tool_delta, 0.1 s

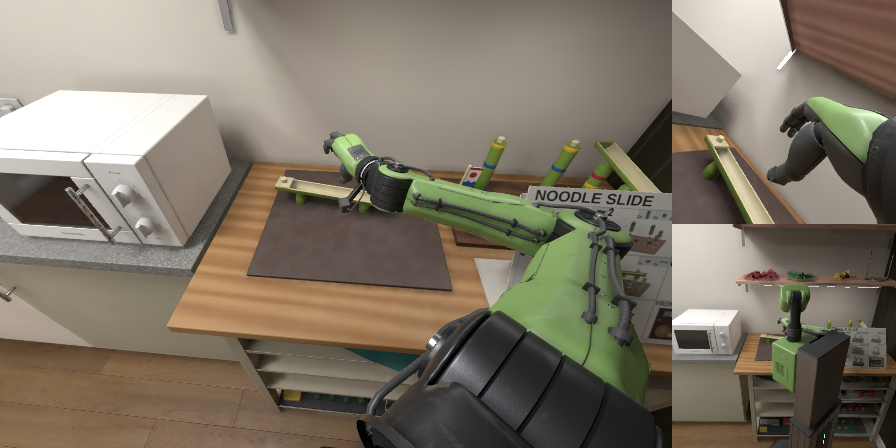R 0 372 579, -24 72 65, -36 -69 63, 61, tips 15 8 124, 24 85 125, 6 84 125, -10 40 66. Base. Head -40 45. Camera 574, 0 70 71, 100 0 0

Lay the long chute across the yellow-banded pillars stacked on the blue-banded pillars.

R487497511503494516501t500500500i500500500m500501500r500500499 B500500500
